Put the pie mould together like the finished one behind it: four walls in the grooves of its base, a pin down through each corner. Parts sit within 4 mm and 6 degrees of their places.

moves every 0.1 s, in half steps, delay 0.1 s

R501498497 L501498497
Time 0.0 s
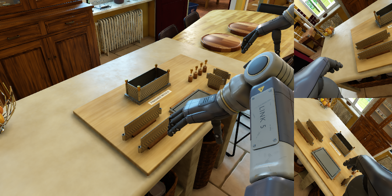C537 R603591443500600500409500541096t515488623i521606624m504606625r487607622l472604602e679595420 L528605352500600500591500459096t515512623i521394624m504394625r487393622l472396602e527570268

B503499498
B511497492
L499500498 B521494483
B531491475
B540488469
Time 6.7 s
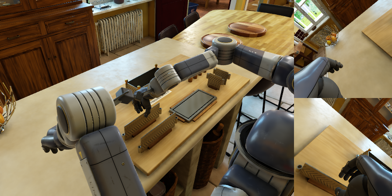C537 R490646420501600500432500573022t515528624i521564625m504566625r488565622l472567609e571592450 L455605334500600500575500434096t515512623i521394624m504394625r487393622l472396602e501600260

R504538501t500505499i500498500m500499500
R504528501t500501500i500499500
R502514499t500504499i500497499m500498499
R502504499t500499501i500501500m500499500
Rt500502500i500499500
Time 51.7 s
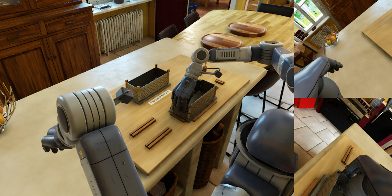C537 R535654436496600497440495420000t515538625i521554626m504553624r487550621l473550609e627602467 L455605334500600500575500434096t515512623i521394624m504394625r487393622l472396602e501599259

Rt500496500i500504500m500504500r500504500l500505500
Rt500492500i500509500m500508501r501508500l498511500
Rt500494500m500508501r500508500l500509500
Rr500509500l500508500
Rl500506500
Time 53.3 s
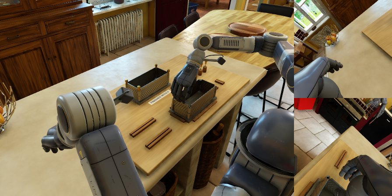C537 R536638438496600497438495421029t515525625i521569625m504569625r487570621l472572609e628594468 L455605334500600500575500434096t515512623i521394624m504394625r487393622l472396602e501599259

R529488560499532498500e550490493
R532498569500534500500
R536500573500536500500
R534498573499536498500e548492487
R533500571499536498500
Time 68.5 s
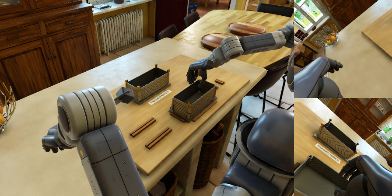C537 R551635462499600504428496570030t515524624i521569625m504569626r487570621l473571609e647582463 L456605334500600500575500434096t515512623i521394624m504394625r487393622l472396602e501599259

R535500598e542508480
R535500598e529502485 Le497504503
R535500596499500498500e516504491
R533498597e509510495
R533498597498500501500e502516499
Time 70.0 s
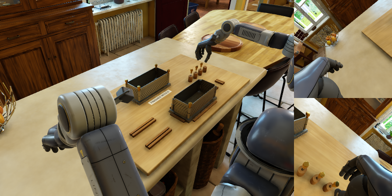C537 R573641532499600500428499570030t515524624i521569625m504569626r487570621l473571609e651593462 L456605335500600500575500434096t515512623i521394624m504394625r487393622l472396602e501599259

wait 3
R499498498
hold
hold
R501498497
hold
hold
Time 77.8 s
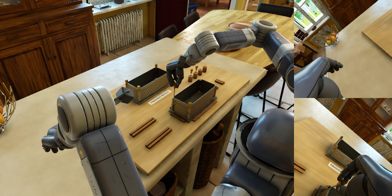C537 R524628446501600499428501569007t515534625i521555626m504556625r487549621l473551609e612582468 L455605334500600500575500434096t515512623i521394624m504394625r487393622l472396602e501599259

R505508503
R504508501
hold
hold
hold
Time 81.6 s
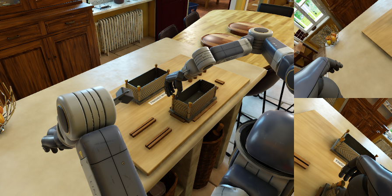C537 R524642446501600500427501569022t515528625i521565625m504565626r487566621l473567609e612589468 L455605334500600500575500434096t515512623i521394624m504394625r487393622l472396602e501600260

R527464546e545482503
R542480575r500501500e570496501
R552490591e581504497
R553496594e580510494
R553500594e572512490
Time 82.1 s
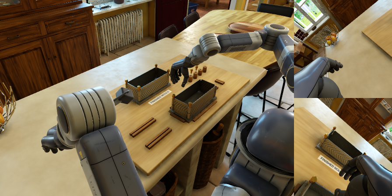C537 R533635464501600500427501569029t515525625i521569625m504569626r487570622l473572609e626586469 L455605334500600500575500434096t515512623i521394624m504394625r487393622l472396602e501599259

R552500593e567508487
R550500593e557510488
R550500593e546510487
R552500593e540510487
R550498593e531508490
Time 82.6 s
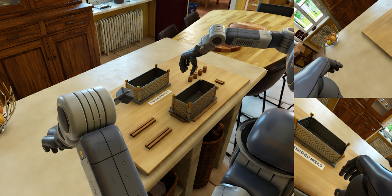C537 R547636490501600500427501569030t515525625i521569625m504569626r487570622l473572609e643589465 L456605334500600500575500434096t515512623i521394624m504394625r487393622l472396602e501599259

R550498593e524514490
R550500593e517516493
R549508589e509516495
R547516582e500516500
R536522562e496514501
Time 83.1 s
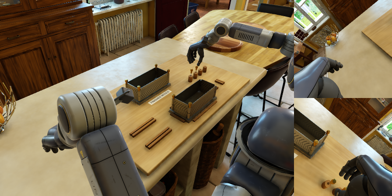C537 R560637515500600499427501569030t515525625i521569625m504569626r487570622l473572609e649592463 L456605334500600500575500434096t515512623i521394624m504394625r487393622l472396602e501599259

R523526541
R512518519
hold
hold
hold
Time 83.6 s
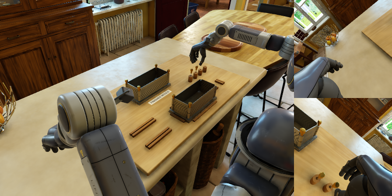C537 R564641523500600499427501569030t515525625i521569625m504569626r487570622l473572609e649596463 L456605334500600500575500434096t515512623i521394624m504394625r487393622l472396602e501599259

hold
hold
R499498496
hold
R499498498
hold
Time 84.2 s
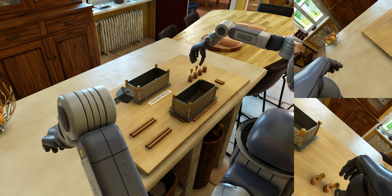C537 R564641523501600500427501569030t515525625i521569625m504569626r487570622l473572609e649595463 L456605334500600500575500434096t515512623i521394624m504394625r487393622l472396602e501599259

hold
R504514499501500502500t500503500i500497500m500497500r500497500l500497500
R504528499501502502500t501506499i500498500m500498500
R506530498t500502500i500498500m500498500
R504522499i500499500
R504514499
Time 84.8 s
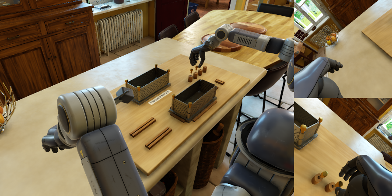C537 R564646523500600500428500569023t515529624i521567625m504567626r487567621l473569609e649598462 L456605334500600500575500434096t515512623i521394624m504394625r487393622l472396602e501599259

hold
hold
Rt500505500i500496500m500495500r500496500l500496500
Rt500506500i500495500m500494500r500495500l500495500
Ri500495500m500494500r500495500l500495500
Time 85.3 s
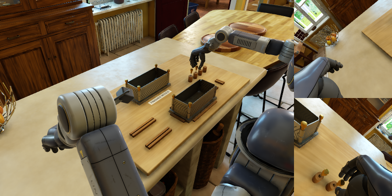C537 R564648523500600500428500569020t515529625i521564625m504564626r487565622l473567609e649600462 L456605334500600500575500434096t515512623i521394624m504394625r487393622l472396602e501599259

Rt500506500i500495500m500494500r500495500l500495500
Rt500505500i500495500m500494500r500495500l500495500
Rt500505500i500494500m500494500r500495500l500495500
Rt500500499i500499499m500494499r500495500l500495500
Rt500506498i499497499m501499499r500493500l500493500
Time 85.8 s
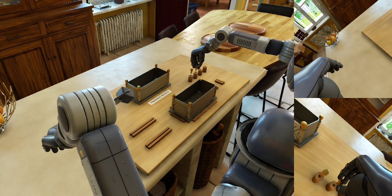C537 R564648523500600500428500569008t515534625i521559626m503556626r487557622l473559609e649599462 L456605334500600500575500434096t515512623i521394624m504394625r487393622l472396602e501599259

Rt501511496i499495498
Rt501510497i500496499
Rt501507498m500498499
hold
hold
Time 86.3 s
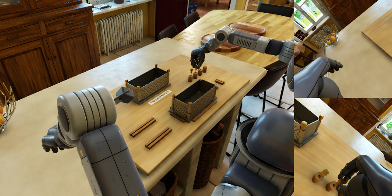C537 R564648523500600500428500569007t515536624i522559626m504556626r487551622l473553609e649600462 L456605334500600500575500434096t515512623i521394624m504394625r487393622l472396602e501599259

hold
R501492497i499495498
R503482495
R503462495e504476501
R503442497e499466504
R502422499t501507498e495460506
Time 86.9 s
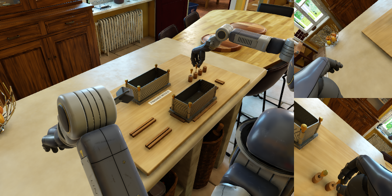C537 R565644523500600500428500569007t515536624i521559626m504556626r487551622l473553609e650597462 L456605334500600500575500434096t515512623i521394624m504394625r487393622l472396602e501599259

R503412495e499458503
R509414474i500494499e515458493
R517426448501500502500e529466487
R526456423503500501500t501508498e552480473
R533484406503500501500i499494498e564488463
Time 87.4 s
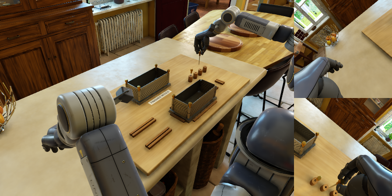C537 R566623517499600501428499569007t515536624i522559626m504556626r487551622l473553609e653586461 L455605334500600500575500434096t515512623i521394624m504394625r487393622l472396602e501599259

R536496401503500501500
R533500399503500501500
R533500399503500501500
R533502399501500502500e551498455
R530504409501500502500
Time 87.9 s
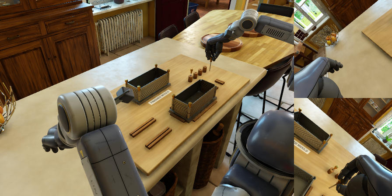C537 R575621491498600504428495569007t515536625i521559626m504556626r487551622l473553609e670585450 L456605334500600500575500434096t515512623i521394624m504394625r487393622l472396602e501599260

R525506421
R519512440
R514516458
R508512479500500500500
R504504492
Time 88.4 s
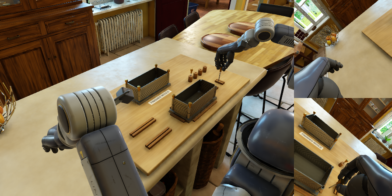C537 R581623472497600505428494569007t515536625i521559626m504556626r487551622l473553609e679587441 L456605334500600500575500434096t515512623i521394624m504394625r487393622l472396602e501599260

hold
hold
R494506495499498503500
R487514493e494502508
R487516493
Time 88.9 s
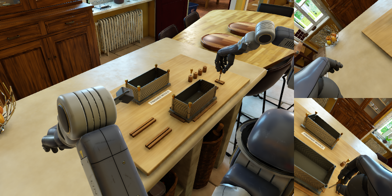C537 R580625471496600505428494569007t515536625i521559626m504556626r487551622l473553609e679588440 L456605334500600500575500434096t515512623i521394624m504394625r487393622l472396602e501599260

R493514498
R496512499
R501508502
R503508501
R503508501
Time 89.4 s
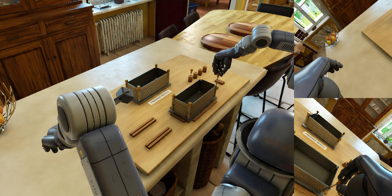C537 R579628471496600505428494569007t515536625i521559626m504556626r487551622l473553609e678589442 L456605334500600500575500434096t515512623i521394624m504394625r487393622l472396602e501599260

R503508501
R502506499
R502504499
hold
hold
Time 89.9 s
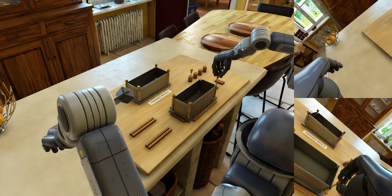C537 R579630471496600505428494569007t515536625i521559626m504556626r487551622l473553609e678590442 L456605334500600500575500434096t515512623i521394624m504394625r487393622l472396602e501599260

hold
R501506497501500502500
R501514497
R504518499
R501518497
R501516497
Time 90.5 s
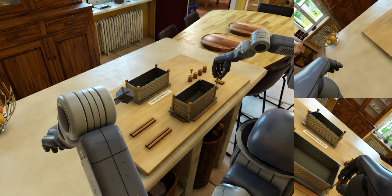C537 R579633471495600505428493569007t515536625i521559626m504556626r487551622l473553609e678593441 L456605334500600500575500434096t515512623i521394624m504394625r487393622l472396602e501599260

R501514497
R502514499
R502514499
R502516499e500502500
R504518499
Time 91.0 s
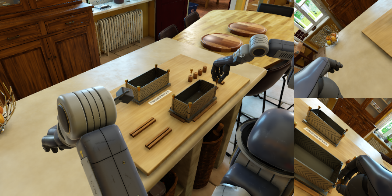C537 R579638471495600505428493569007t515536625i521559626m504556626r487551622l473553609e678596441 L456605334500600500575500434096t515512623i521394624m504394625r487393622l472396602e501599260

R504518501498500501500
R503514501
R502510499
R502506499
hold
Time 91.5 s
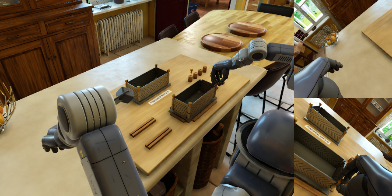C537 R579642471495600504428494569007t515536625i521559626m504556626r487551622l473553609e679598440 L456605334500600500575500434096t515512623i521394624m504394625r487393622l472396602e501599260

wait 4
R504500499
hold
hold
hold
Rt501504499i500497499m500499500
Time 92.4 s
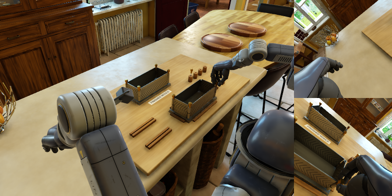C537 R579642471495600504428494569007t515536625i521559626m504556626r487551622l473553609e679598440 L456605334500600500575500434096t515512623i521394624m504394625r487393622l472396602e501599260

Rt500499500i500499500m500499500
Rt500498500i500501500m500502500r500502500l500502500
Rt500497500i500503500m500503500r500503500l500503500
Rt500497500i500504500m500505500r500505500l500505500
Rt500494500i500507500m500508500r500508499l500508500
Rt500496500i500503500r500508500
R501500497m500504500r500509500l500508500
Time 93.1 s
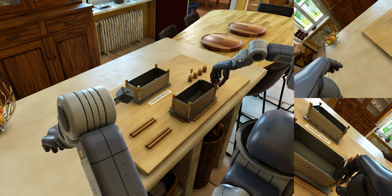C537 R579643471495600504428494569017t515531625i522564626m504561626r487556621l473558609e679598440 L456605334500600500575500434096t515512623i521394624m504394625r487393622l472396602e501599260

Rl499506500
hold
hold
Ri499499500
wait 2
R499478504t500496499i500505499m500504499r500505500l500505500
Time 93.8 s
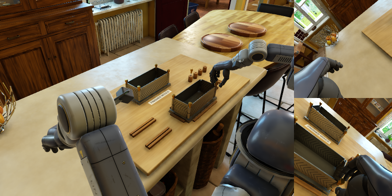C537 R579643471495600504428494569021t515528625i521565626m504565626r487565621l472567609e679598440 L456605334500600500575500434096t515512623i521394624m504394625r487393622l472396602e501599260

R494458514t500496500
R479462540m500503500
R463478568497500499500e452476553
R454490586497500497500e441478559
R453496590497500497500
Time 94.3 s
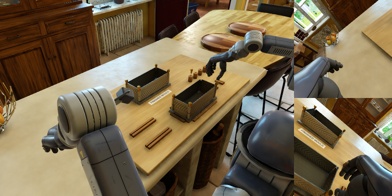C537 R574636480496600503428495569030t515524625i521569625m504569625r487570621l472572609e673593447 L456605334500600500575500434096t515512623i521394624m504394625r487393622l472396602e501600260

R455500590499500496500
R454502588499500496500
R456506585e433500540
R460514578499502498500e437504533
R471522560e450512522
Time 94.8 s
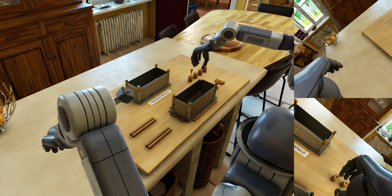C537 R561636504499600500427499569030t515524625i521570625m504569625r487570621l472572609e655592460 L456605334500600500575500434096t515512623i521394624m504394625r487393622l472396602e501599259

R481528540e468516512
R493520519e487512504
Re496504501
hold
hold
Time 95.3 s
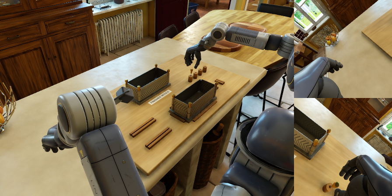C537 R556641514500600500428500569030t515524625i521570625m504569625r487570621l472572609e647594464 L456605334500600500575500434096t515512623i521394624m504394625r487393622l472396602e501599259

hold
hold
R502516499t500503500m500499500r500497500l500497500
R502532499t501508499i500498500m500498500
R502532499t500503500i501500500m500499500
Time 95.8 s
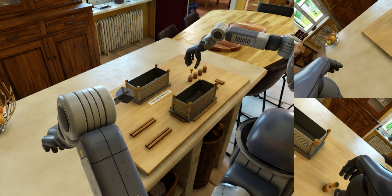C537 R556642514500600500428500569029t515525625i521570625m504569625r487570621l472572609e647595464 L456605334500600500575500434096t515512623i521394624m504394625r487393622l472396602e501599259

R499524498t500505499i500497500m500498500
R499514498t500498500
R502504499
hold
Rt500503500i500497500m500496500r500497500l500496500
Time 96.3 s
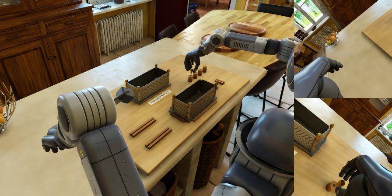C537 R556648514500600500428500569023t515529624i521567625m504566625r487567621l472569609e647598463 L456605334500600500575500434096t515512623i521394624m504394625r487393622l472396602e501599259

Ri500496500m500495500r500496500l500495500
Rt500504500i500496500m500495500r500496500l500495500
Rt500503500i500496500m500494500r500496500l500495500
Rt500503500i500496500m500495500r500496500l500495500
Rt500503500i500495500m500494500r500496500l500495500
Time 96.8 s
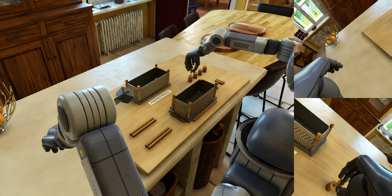C537 R556648514500600500428500569014t515532624i521562625m504560626r487563621l472563609e647598463 L456605334500600500575500434096t515512623i521394624m504394625r487393622l472396602e501599259

Rt500504500i500495500m500494500r500496500l500495500
Rt500499500i500501500m500494500r500496500l500495500
Rt500503499i500498499m500499499r500493500l500495500
Rt500508498i500496499r500494500
Rt500506498i500497499
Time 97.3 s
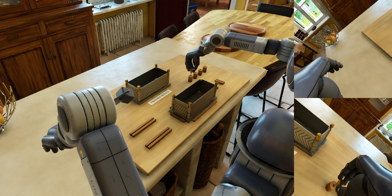C537 R556648514500600500428500569009t516533625i521559625m504553626r487556621l472555609e647598463 L456605334500600500575500434096t515512623i521394624m504394625r487393622l472396602e501599259

Rt500505499i500496499m500498499r500498500l500499500
hold
hold
R503492497
R503482495
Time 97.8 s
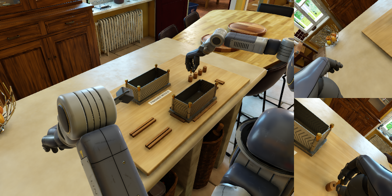C537 R556648514500600500428500569007t515534624i521559626m503554625r487551621l472553609e647598463 L456605334500600500575500434096t515512623i521394624m504394625r487393622l472396602e501599259

R503464497e503478501
R501448497t501506499e497464505
R501432497t501506498
R501420496500498500500
R505416484i499495498
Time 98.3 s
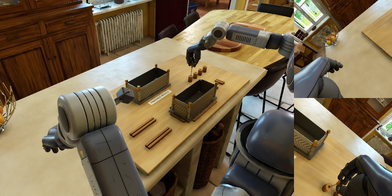C537 R556637514500600500428500570007t515534625i521559626m503554625r487551621l472553609e647592464 L456605334500600500575500434096t515512623i521394624m504394625r487393622l472396602e501600260

R510422465503500501500e515458493
R519448440e533470485
R524476417505500503500e547482477
R524498417505500503500t501507499
R519506429503500503500
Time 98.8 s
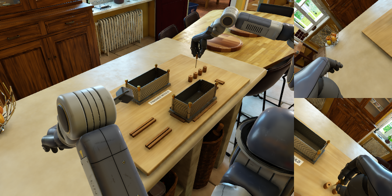C537 R559621502498600503428497569007t515534624i521558625m503554625r487551621l472553609e654583460 L456605334500600500575500434096t515512623i521394624m504394625r487393622l472396602e501599259

R515512447t501507498
R511516461
R506510479
hold
hold
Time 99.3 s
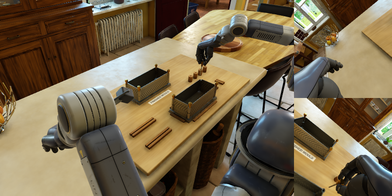C537 R563624489497600505428495569007t516535624i521559625m503554625r487551621l472553609e661585457 L456605334500600500575500434096t515512623i521394624m504394625r487393622l472396602e501599260

R501508491497500497500
R501516483496500495500
R501516483
R501512491499500498500
R503510497e496496501
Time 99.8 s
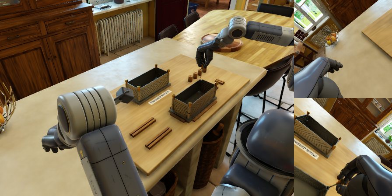C537 R562627486499600503428498569007t516535624i521559625m503554625r487551621l472553609e660585457 L456605334500600500575500434096t515512623i521394624m504394625r487393622l472396602e501599260

R503510501
R503508501
R501508502
R503506501
R502506499
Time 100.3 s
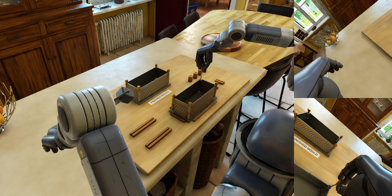C537 R563630486500600502428498569007t516535624i521559625m503554625r487551621l472553609e660586457 L456605334500600500575500434096t515512623i521394624m504394625r487393622l472396602e501599260

hold
hold
hold
R501506497t500506498i500494498m501500500
R501516497502500499500
R501520496
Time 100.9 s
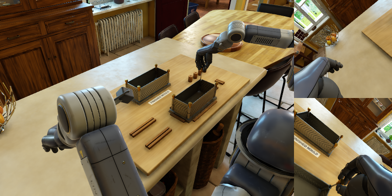C537 R563631486500600503428498569007t515535624i521559625m504554625r487551621l472553609e660586457 L456605334500600500575500434096t515512623i521394624m504394625r487393622l472396602e501599260

R499518496502500499500
R499516498
R501514497
R504512499
R504514499
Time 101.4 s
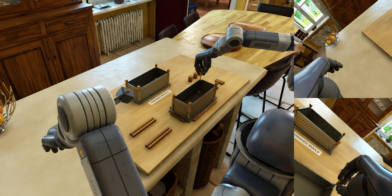C537 R562636486501600504428498569007t515534624i521558625m504555625r487551621l472553609e660589458 L456605334500600500575500434096t515512623i521394624m504394625r487393622l472396602e501599260

R504518499e500502500
R503518501498500501500e502504499
R503516503
R504514501499500503500
R504510499t502507499
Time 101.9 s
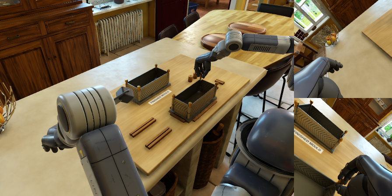C537 R563641486500600503428498569007t515534624i521558625m504555625r487551621l472553609e660591457 L455605334500600500575500434096t515512623i521394624m504394625r487393622l472396602e501599260

R502506499
R502502499
hold
hold
Rt501505499i499495499
Rt500502500i500498500
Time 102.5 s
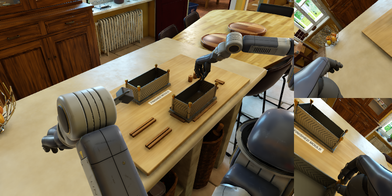C537 R563642486499600503428498569007t516535625i521559625m504555625r487551621l472553609e661593457 L456605334500600500575500434096t515512623i521394624m504394625r487393622l472396602e501599260

Rt500499500i500501500m500501500r500501500l500501500
Rt500498500i500502500m500502500r500503500l500503500
Rt500496500i500503500m500504500r500504500l500504500
Rt500495500i500504500m500505500r500505500l500505500
Rt500493500i500505500m500508500r500511500l500510500
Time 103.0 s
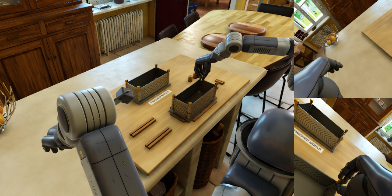C537 R563642486499600503428498569010t516534624i521561626m504557626r487554621l472556609e661593457 L455605334500600500575500434096t515512623i521394624m504394625r487393622l472396602e501599260

Rt499492500i500502500r500509500l500509500
Rt499493500r500507500l500507500
Rr500503500
Rt499496501
hold
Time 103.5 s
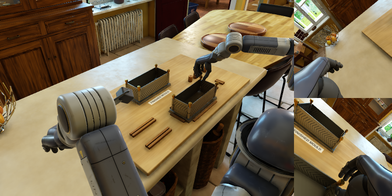C537 R563642486499600503428498569022t515528624i522565626m504565626r487565621l472567609e661593457 L456605334500600500575500434096t515512623i521394624m504394625r487393622l472396602e501599259

hold
R501482497t500492501i499505500m500504500r500505500l500505500
R503458497t500492500
R510434491t501489500i500512500m500512500r500511500l500512500
R521424481t501487500i500516500m500515500r500516500l500514500e515458489
